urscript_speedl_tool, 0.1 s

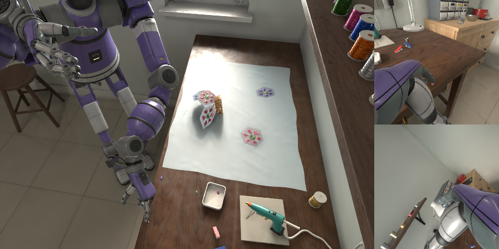R -215 282 437, 99 10 -7, -7 -2 -100, 96, tips 15 -12 123, 21 106 124, 4 106 125, -13 107 122. L -183 822 295, -35 82 -45, -82 -4 57, 61, tips 15 5 124, 15 -98 125, 6 -44 75, -10 -40 66. Camera 1590, -1 78 63, 100 1 0

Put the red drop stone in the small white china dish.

speedl(in_tool([0.000, 0.000, 0.000, 0.00, 0.00, 0.00]), a=5) # right
rq_move(0) # right
set_thumb([0.000, 0.000, 0.000]) # right
set_index([0.000, 0.000, 0.000]) # right
set_middle([0.000, 0.000, 0.000]) # right
set_ring([0.000, 0.000, 0.000]) # right
speedl(in_tool([-0.006, -0.002, 0.009, 0.00, 0.00, 0.00]), a=5) # left
rq_move(93) # left
set_thumb([0.000, 0.000, 0.000]) # left
set_index([0.000, 0.000, 0.000]) # left
set_middle([0.000, 0.000, 0.000]) # left
set_ring([0.000, 0.000, 0.000]) # left
